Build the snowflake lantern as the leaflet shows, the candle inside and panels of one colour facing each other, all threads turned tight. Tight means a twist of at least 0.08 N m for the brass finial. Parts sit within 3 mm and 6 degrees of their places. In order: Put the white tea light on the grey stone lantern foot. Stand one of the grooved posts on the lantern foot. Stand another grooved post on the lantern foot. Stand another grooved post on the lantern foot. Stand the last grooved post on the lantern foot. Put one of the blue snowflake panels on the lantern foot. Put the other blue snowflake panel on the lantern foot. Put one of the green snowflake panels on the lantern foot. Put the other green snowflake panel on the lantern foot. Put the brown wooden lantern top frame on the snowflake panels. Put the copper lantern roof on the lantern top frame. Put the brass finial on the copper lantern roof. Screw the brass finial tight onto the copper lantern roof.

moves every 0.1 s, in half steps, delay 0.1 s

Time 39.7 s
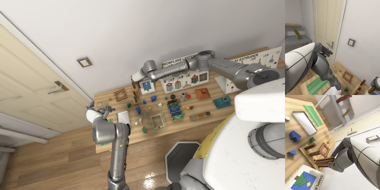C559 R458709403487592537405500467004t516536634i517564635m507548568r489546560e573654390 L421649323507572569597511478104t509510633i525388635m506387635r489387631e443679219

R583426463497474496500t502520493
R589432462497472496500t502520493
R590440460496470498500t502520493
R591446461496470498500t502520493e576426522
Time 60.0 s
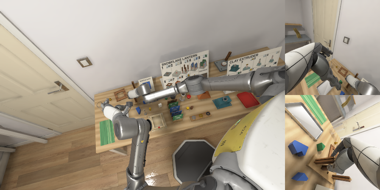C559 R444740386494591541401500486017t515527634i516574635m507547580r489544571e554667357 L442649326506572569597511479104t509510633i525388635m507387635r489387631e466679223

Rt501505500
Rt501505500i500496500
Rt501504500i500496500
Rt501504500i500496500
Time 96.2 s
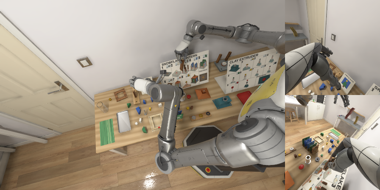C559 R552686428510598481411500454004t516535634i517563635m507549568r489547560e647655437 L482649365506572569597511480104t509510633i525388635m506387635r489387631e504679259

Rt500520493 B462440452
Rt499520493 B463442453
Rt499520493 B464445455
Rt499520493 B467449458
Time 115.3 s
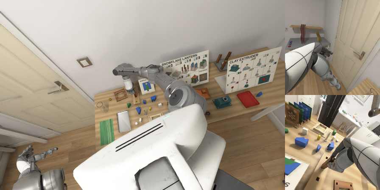C559 R442740399507600501513500401004t516535634i517563635m507547575r489544567e496658376 L351649271490572568599511503104t509510633i525388635m506387635r489387631e398679176

Rt502521493m500500497r500500497
Rt502521493m500500497r500501497
R501494498t502521493m500500497r500501497
R501478498t502521493m500500497r500501497
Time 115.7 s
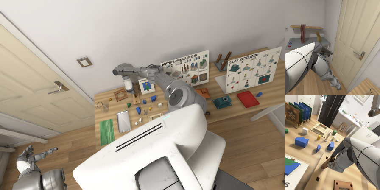C559 R442740399507600501513500401004t516535634i517563635m507548572r489544563e496658376 L351649271490572568599511503104t509510633i525388635m507387635r489387631e398679176

R504460497499502502500t502521493m500500497r500501498
R514440498499510502500t502521493m500501497e543478526
R527424500500518500500t502521493r500502499
R538414501500528500500t502521493
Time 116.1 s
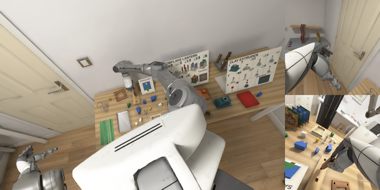C559 R443730399507600501508501400004t516535634i517563635m507548569r489545561e502656379 L351649271490572568599511503104t509510633i525388635m506387635r489387631e398679176

R544412502497536501500t502521493
R547410504497540501500t502521493
R546414503498538499500t502521493
R546418503498538499500t502521493
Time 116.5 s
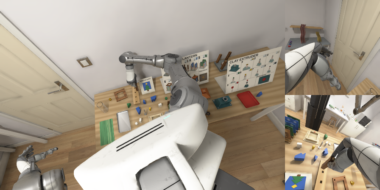C559 R452712400507600500483501401005t516535634i517563635m507549568r489547560e522649385 L351649271490572568599511503104t509510633i525388635m506387635r489387631e398679176

R546424503497538501500t502521493
R546430503497538501500t502521493
R546436503497540501500t502521493
R546442503498540499500t502521493e575450497
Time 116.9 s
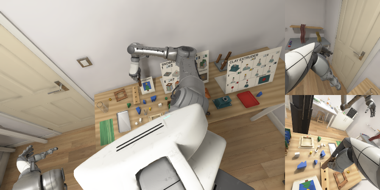C559 R461696401506600498457501410005t516535634i517563635m507549568r489547560e541640387 L351649271490572568599511503104t509510633i525388635m506387635r489387631e398679176

R547448501498538499500t502521493e572448494
R547452501499538502500t502521493e570446490
R546456503499538502500t502521493e570442486
R546460503498538499500t502521493
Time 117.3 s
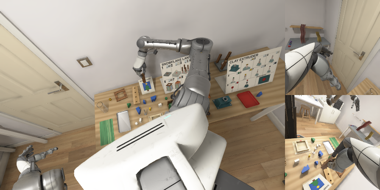C559 R471686402505600496433500426005t516535634i517563635m507549568r489547560e558628386 L351649271490572568599511503104t509510633i525388635m506387635r489387631e398679176

R547464501498536499500t502521493
R545466500500536500500t502521493
R542470501500534500500t502521493
R533476501500528500500t502521493
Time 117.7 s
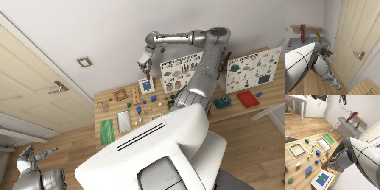C559 R481679403504600494415501447005t516535634i517563635m507549568r489547560e571613381 L351649271490572568599511502104t509510633i525388635m506387635r489387631e398679176

R523484498499518502500t502521493
R513490497500510500500t502521493
Rt502521493
R499496497500500500500t502521493
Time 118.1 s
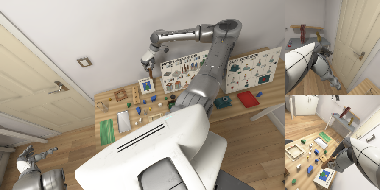C559 R485676403503600494409500458004t516535634i517563635m507549568r489547560e577604378 L351649271490572568599511503104t509510633i525388635m507387635r489387631e398679176

Rt502521493
R502498496t502521493
Rt502521493 B498497499
Rt502521493 B495492498
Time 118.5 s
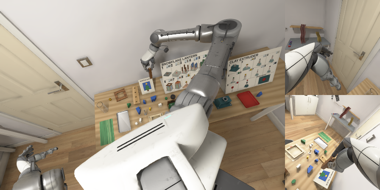C559 R484676403503600493409500457004t516535634i517563635m507549568r489547560e577604378 L351649271490572568599511503104t509510633i525388635m506387635r489387631e398679176

Rt502521493 B492485497
Rt502521493 B489479495
Rt502521493 B486473493
Rt502521493 B482467492
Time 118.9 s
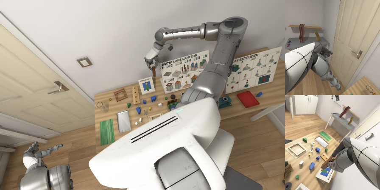C559 R493676407503600494409500459004t516535634i517563635m507549568r489547560e584604380 L358649276491572569599511501104t509510633i525388635m506387635r489387631e403679180

Rt502521493 B479462491
Rt502521492 B477457489
Rt502521492 B474452488
Rt502521493 B472448487
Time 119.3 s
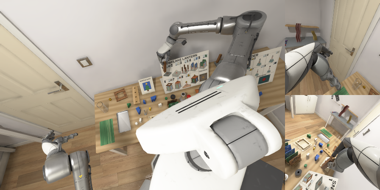C559 R515676417503600493408500461004t516535634i517563635m507549568r489547560e604604387 L376649290493572569599511498104t509510633i525388635m506387635r489387631e417679192

Rt502521493 B470445486
Rt502520493 B468442485
Rt502521493 B467439485
Rt502521493 B466437484
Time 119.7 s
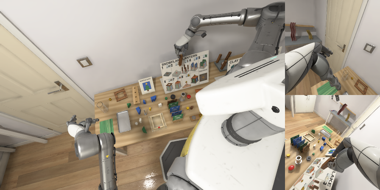C559 R547676430503600493406500465004t516535634i517563635m507549568r489547560e633604396 L403649309496572569599511494104t509510633i525388635m507387635r489387631e439679208

Rt502521493 B465436484
Rt502521493 B464436484
Rt502521493 B464436484
Rt502521493 B465436484
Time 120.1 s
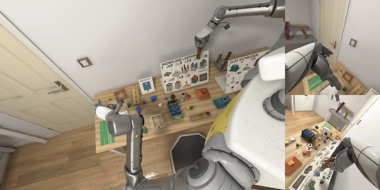C559 R584676443502600493405500470004t516535634i517563635m507549568r489547560e668604404 L434649329499572569599511490104t509510633i525388635m507387635r489387631e465679226

Rt502521493 B465436484
Rt502521493 B466439484
Rt502521493 B468441485
Rt502521493 B470444486
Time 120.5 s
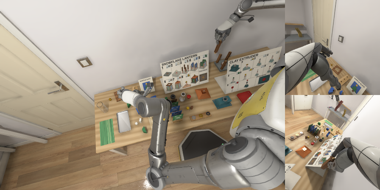C559 R620676453502600493403500474004t516535634i517563635m507549568r489547560e703604411 L466649347502572569598511485104t509510633i525388635m506387635r489387631e492679243

Rt502521493 B471447487
R498496495t502521493 B473451488
Rt502521492 B476456489
Rt502521492 B479461490
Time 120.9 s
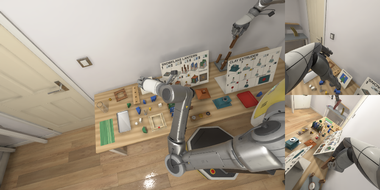C559 R654676461502600493402500478004t516535634i517563635m507549568r489547560e738604417 L495649362505572569597511481104t509510633i525388635m506387635r489387631e519679258

Rt502521493 B482466491
Rt502520493 B484471493
Rt502520493 B487477495
Rt502521493 B491484496
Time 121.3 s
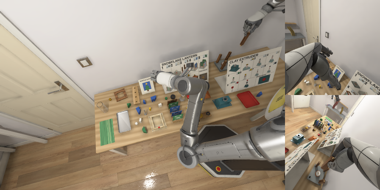C559 R670676465501600493402500480004t516535634i517563635m507549568r489547560e752604418 L509649368506572569597511479104t509510633i525388635m507387635r489387631e530679264

Rt502521493 B495490497
Rt502521493
Rt502521493
Rt502521493
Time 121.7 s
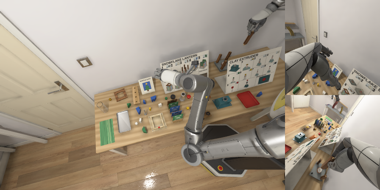C559 R675676466501600493402500481004t516535634i517563635m507549568r489547560e758604419 L513649370507572569597511478104t509510633i525388635m507387635r489387631e535679266

Rt502521493
Rt502521493
Rt502521492
Rt502521492
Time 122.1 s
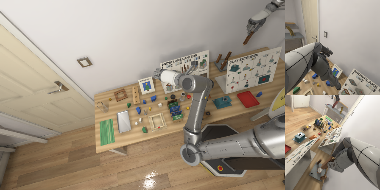C559 R674676466502600493402500481004t516535634i517563635m507549568r489547560e758604419 L513649370507572569597511478104t509510633i525388635m507387635r489387631e535679267

Rt502521493
Rt502521493
Rt502520493
Rt502521493
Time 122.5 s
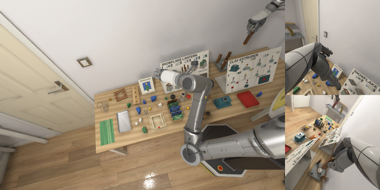C559 R674676466502600493402500481004t516535634i517563635m507549568r489547560e758604419 L513649370507572569597511478104t509510633i525388635m506387635r489387631e535679267

R503510495t502521493
R501534494t502521493
R499560493500502500500t502521493
R499582493t502521492
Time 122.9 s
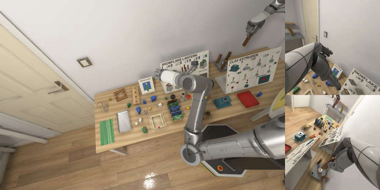C559 R674681465502600493402500481004t516535634i517563635m507549568r489547560e758606419 L513649370507572569597511478104t509510633i525388635m506387635r489387631e535679267

R498594490499502502500t502521492
R498600490501502503500t502521493
R499602488502502501500t502521493e491572496
R499602488502502501500t502521493e487570496
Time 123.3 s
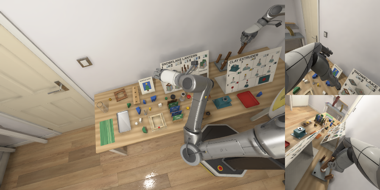C559 R674702464501600492402499482004t516535634i517563635m507549568r489547560e757622419 L513649370507572569597511478104t509510633i525388635m506387635r489387631e535679267

R500600491t502521493
R500600491502502501500t502521493
R499590493t502521492
R500572496t502521492
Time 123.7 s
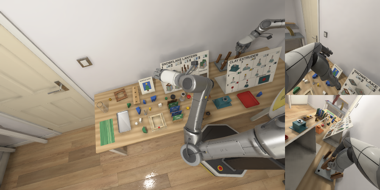C559 R674724463500600491401498484004t516535634i517563635m507549568r489547560e754637417 L513649370507572569597511478104t509510633i525388635m507387635r489387631e535679267

R501550498t502521493
R501534498t502521493
R500520496t502521493
Rt502521493
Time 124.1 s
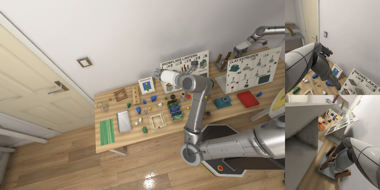C559 R674735463500600492401498484004t516535634i517563635m507549568r489547560e751646416 L513649370507572569597511478104t509510633i525388635m506387635r489387631e535679267

Rt502521493
Rt502521492
Rt502521492
R501498498t502521492
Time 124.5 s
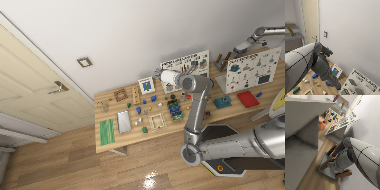C559 R674735463500600492401498484004t516535634i517563635m507549568r489547560e750647416 L513649370507572569597511478104t509510633i525388635m506387635r489387631e535679267

R503498499t502521493
R503498499t502520493
R501500498t502520493
Rt502521493
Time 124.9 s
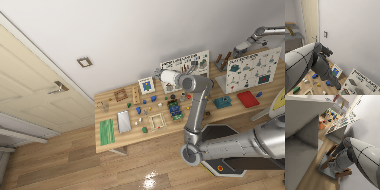C559 R674736463500600492401498484004t516535634i517563635m507549568r489547560e750647416 L513649370507572569597511478104t509510633i525388635m506387635r489387631e535679267

R499500497t502521493
R499500497t502521493
R499500497t502521493
R501500498t502521493
